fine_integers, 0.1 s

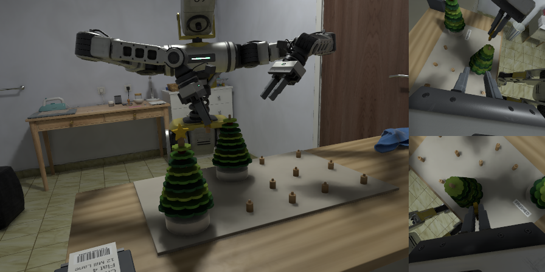R 437 -40 206, 14 37 -92, 93 -36 0, 9. L 428 162 266, 18 -68 -71, -97 -26 1, 34. Base. Camera 1312 -175 377, -96 13 -24, 15 99 -6
43742,-3985,20563,-23732,-16190,-4826,882,42761,16150,26574,20142,-15434,8265,3364,0,0,0

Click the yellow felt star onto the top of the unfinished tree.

43613,-2818,22264,-22229,-17873,-4516,873,42751,16183,26525,20127,-15427,8297,3064,5,11,2
